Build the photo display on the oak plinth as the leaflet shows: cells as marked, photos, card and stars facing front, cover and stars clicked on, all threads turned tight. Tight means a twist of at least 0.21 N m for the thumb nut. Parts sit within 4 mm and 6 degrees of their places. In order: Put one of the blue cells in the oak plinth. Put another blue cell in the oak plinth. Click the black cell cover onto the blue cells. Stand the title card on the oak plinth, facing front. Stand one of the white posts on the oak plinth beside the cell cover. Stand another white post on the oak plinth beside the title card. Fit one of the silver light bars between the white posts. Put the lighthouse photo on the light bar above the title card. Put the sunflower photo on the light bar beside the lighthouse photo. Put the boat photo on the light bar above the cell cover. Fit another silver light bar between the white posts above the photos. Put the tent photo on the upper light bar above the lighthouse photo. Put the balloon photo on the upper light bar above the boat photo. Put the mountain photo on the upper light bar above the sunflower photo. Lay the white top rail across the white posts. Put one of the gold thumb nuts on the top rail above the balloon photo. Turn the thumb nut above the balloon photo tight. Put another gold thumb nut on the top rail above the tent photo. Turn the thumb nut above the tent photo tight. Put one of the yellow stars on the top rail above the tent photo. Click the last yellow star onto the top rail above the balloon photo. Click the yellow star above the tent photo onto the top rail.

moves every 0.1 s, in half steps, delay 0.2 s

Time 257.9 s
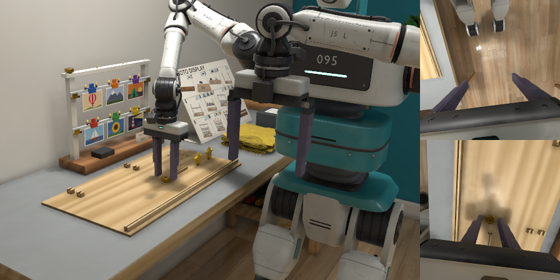C517 R473633574500600500414500552046e484510625 L530575456500600500585500447128e602518437

hold
hold
R501500498500500500460
R501500498500500500460
R498500499500500500460
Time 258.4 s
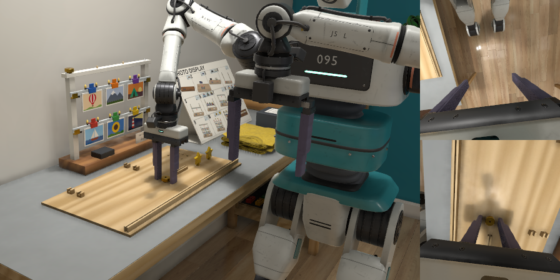C517 R473635574500600500414500552046e482512624 L530575456500600500585500447128e602518437

hold
R500500500
R500500500500500500473
hold
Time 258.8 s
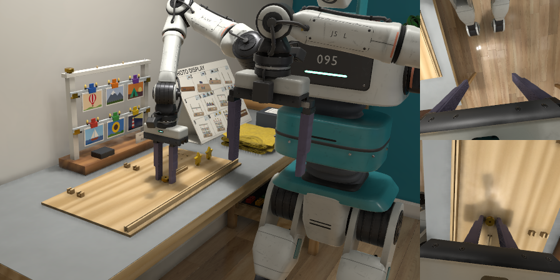C517 R473635574500600500414500552027e482512624 L530575456500600500585500447128e602518437

hold
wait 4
R500492500
R498482503
R489464509
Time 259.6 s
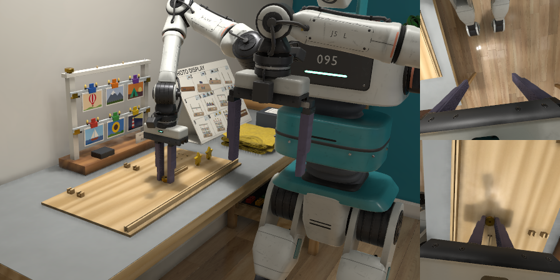C517 R473634574500600500415500552027e482512625 L530575456500600500585500447128e602518437

R477446516
R462432525
R450424534
R446420536e558472522
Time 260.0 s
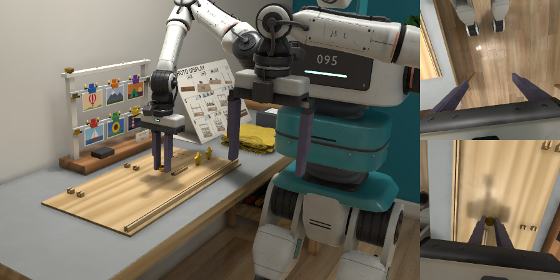C517 R469625577500600500414500552027e487507626 L530575456500600500585500447128e602518437

R445420538500502500500
R445422538
R445422538
R444420537
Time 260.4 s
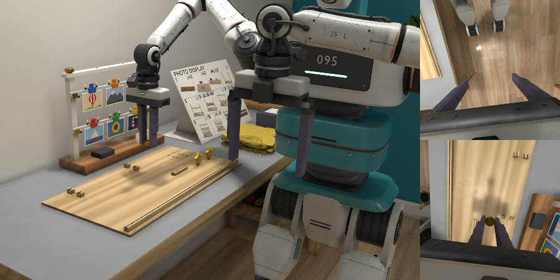C517 R456605586500600500415500553027e502499631 L530575456500600500585500447128e602518437

R444420537
R445420538
R445420538
R445422538500502500500
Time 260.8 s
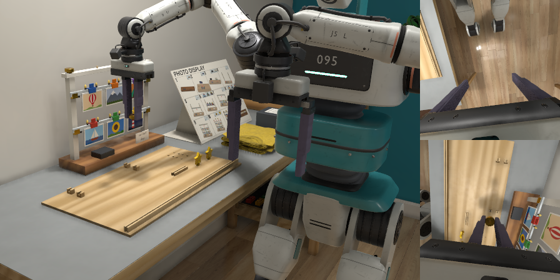C517 R445589593500600500415500553027e505498632 L530575456500600500585500447128e602518437

R445422538
R445422538
R445420538
R444422537
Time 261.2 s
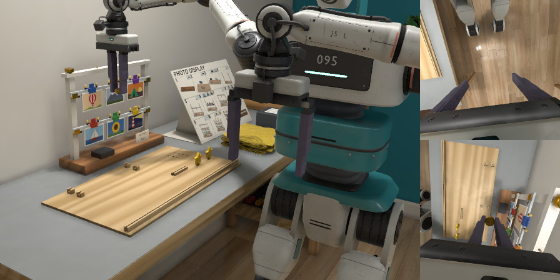C517 R433571602501600499415501553027e503497631 L530575456500600500585500447128e602518437

R443426538502502501500
R439436541
R438448542
R450468534
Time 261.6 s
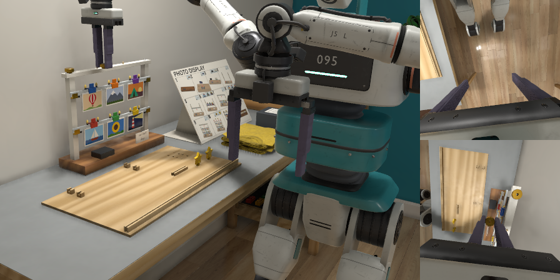C517 R419553611501600499416501554027e492496623 L530575456500600500585500447128e602518437

R467484524
R484494513
R495498504
hold
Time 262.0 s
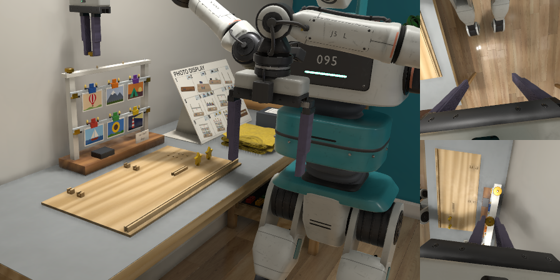C517 R411548617501600499416501554027e484497617 L530575456500600500585500447128e602518437

hold
B497500500
B488500500
B476500500
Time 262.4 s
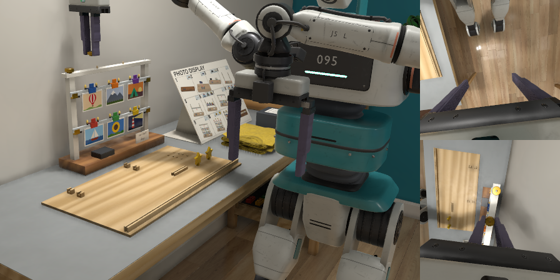C517 R411548617500600500416500554027e484497617 L530575456500600500585500447128e602518437

B464500500
B453500500
B445500500
B440500500
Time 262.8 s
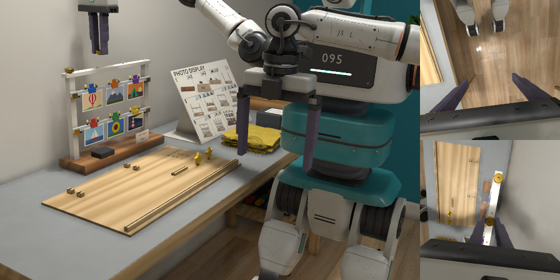C517 R419548629500600500416500554027e492497630 L538575469500600500585500447128e610518450

B438500500
B438500500
B440500500
B445500500
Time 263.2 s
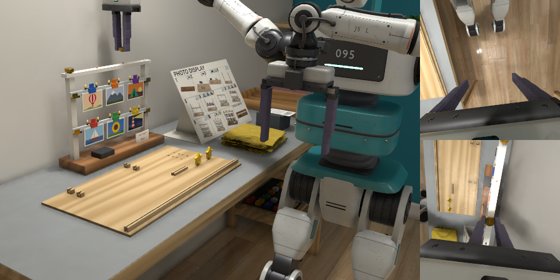C517 R432548650500600500416500554027e503497647 L551575489500600500585500447128e621518468

B453500500
B462500500
B473500500
B486500500
